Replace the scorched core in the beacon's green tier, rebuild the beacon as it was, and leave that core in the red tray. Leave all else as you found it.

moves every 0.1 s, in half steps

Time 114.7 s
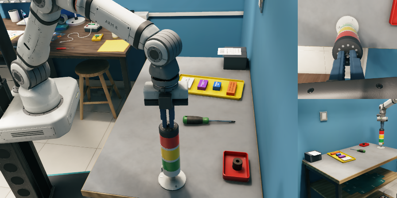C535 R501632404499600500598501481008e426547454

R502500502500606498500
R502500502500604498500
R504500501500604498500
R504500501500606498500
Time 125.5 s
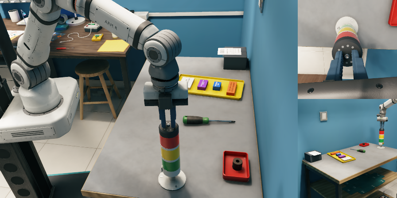C535 R501632405500600500600500501015e426547455

R500500500500388502500
R500500500500388502500
R500500500500386500500
R498498500500386500500
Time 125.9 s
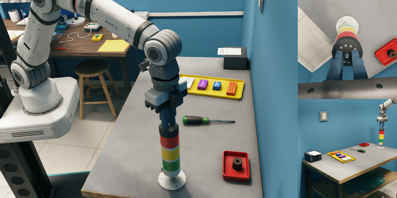C535 R501632405500600500566500575015e426547454

R498500500500388502500
R500500500498388502500
R500500500498388500500
R500498500500388500500
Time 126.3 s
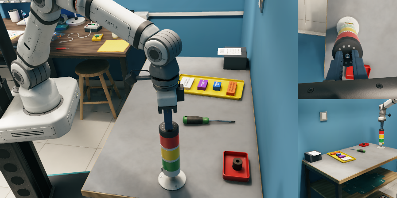C535 R501632405500600500489500599015e426547455

R500500500500386500500
R500500500500386500500
R500500500500388500500
R500498500500388502500
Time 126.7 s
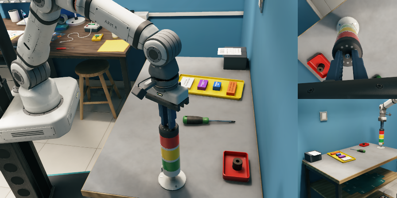C535 R501632405500600500419500558015e426547454

R500500500498388502500
R500500500500388500500
R498500500500388500500
R498500500500386500500
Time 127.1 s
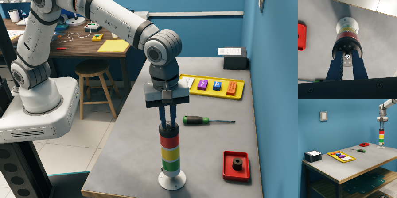C535 R501632405500600500402500479015e426547454

R500498500500390500500
R500498500500426500500
R500500500500470500500
hold
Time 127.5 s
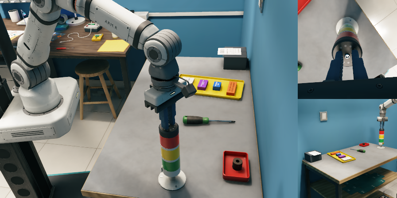C535 R501632405500600500427500431015e426547454

hold
R500500500500500500485
hold
hold
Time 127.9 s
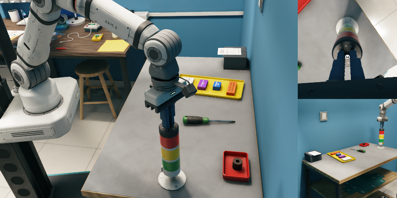C535 R501632405500600500428500431008e426547454

hold
R500498500500502500500
R500498500500538500500
R500498500500582498500
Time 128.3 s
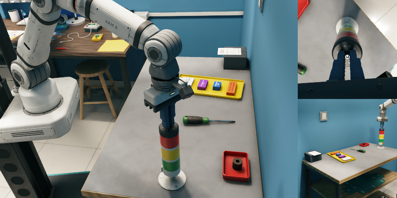C535 R501632405500600500416500446008e426547454

R500498500500606498500
R500498500500612500500
R500498500500612500500
R500498500500612498500
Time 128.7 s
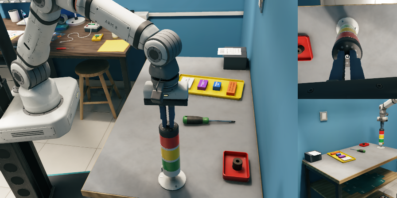C535 R501632405500600500403500525008e426547454

R500498500500612498500
R500498500500612498500
R500498500500614500500
R500498500502614500500
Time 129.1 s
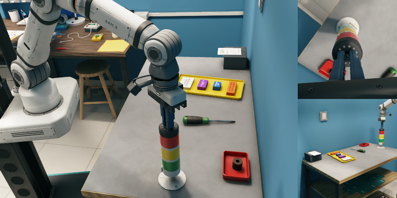C535 R501632405500600500454500589008e426547455

R500498500500612498500
R500498500500612498500
R500498500500612498500
R500498500502612500500
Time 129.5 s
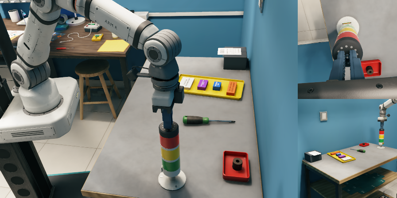C535 R501632405500600500535500594008e426547455

R500498500502614500500
R500498500500614498500
R500498500500612498500
R500498500500612498500
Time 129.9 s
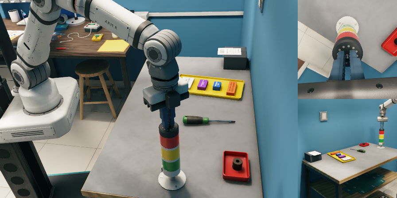C535 R501632405500600500593500537008e426547455

R500498500500612500500
R500498500500612500500
R500498500500614498500
R500498500500614498500
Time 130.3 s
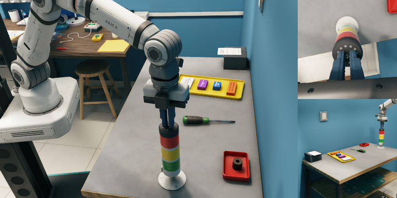C535 R501632405500600500590500456008e426547455

R500498500500612498500
R500498500500612498500
R500498500500612498500
R500500500500612498500
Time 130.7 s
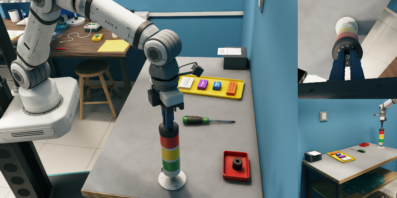C535 R501632405500600500528500404008e426547455

R500498500500614498500
R500498500500610500500
R500498500500574500500
R500498500500532500500
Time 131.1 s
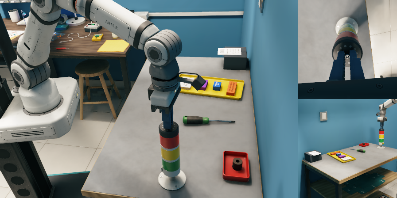C535 R501632405500600500464500407008e426547455

hold
hold
hold
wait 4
R500496500500500498510
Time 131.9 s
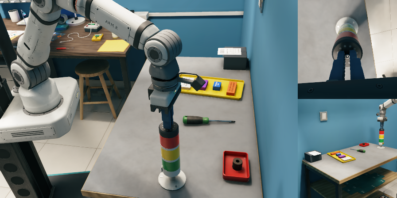C535 R501632405500600500463500407008e426547454

R500496500500500498507
hold
hold
R498500500500482502500
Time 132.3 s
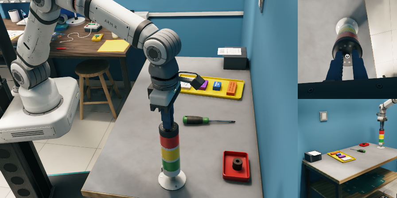C535 R501631405500600500465500407015e426547455

R500500500500440502500
R500500500500404500500
R500500500500390500500
R498500500500388500500
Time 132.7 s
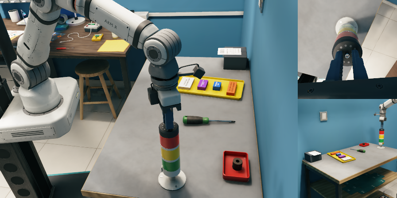C535 R501632405500600500532500405015e426547455

R500500500500386502500
R500500500500386502500
R500500500500388500500
R500500500500388500500
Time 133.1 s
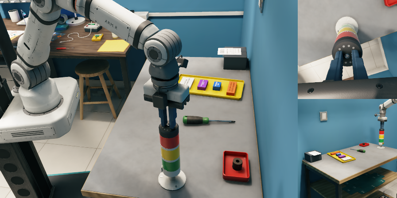C535 R501632405500600500592500461015e426547454

R498498500500388500500
R500500500500388502500
R500500500500386500500
R500500500500386500500
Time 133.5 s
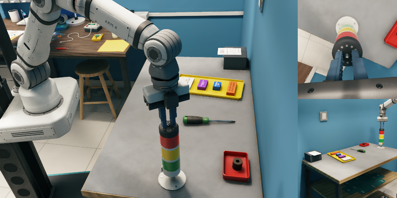C535 R501632405500600500591499542015e426547454

R498498500498388500500
R500498500498388500500
R500500500500388502500
R500500500500388502500
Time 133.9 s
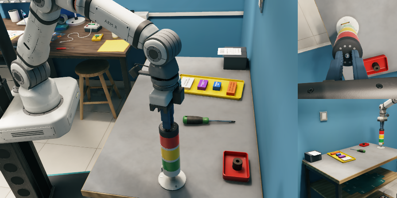C535 R501632405500600500530500595015e426547455

R500500500500388500500
R500498500500386500500
R498500500498386500500
R500500500498388500500
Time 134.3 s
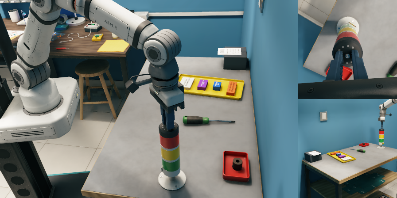C535 R501632405500600500449500586015e426547455

R500498500500388502500
R500500500500388502500
R500500500500388500500
R500498500500386500500
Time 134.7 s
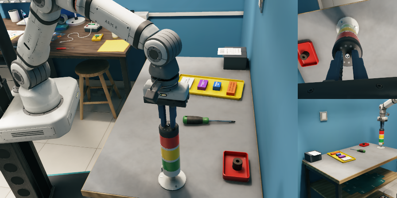C535 R501631405500600500402500520015e426547454

R500498500500386500500
R500500500500388500500
R498500500500388500500
R498500500498404500500
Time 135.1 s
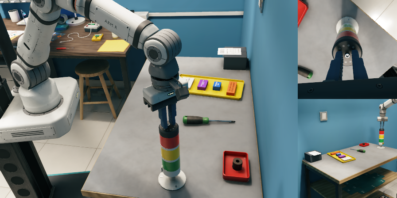C535 R500631405500600500419500442015e426547454

R500500500498448500500
R500500500500484500500
R500498500
hold
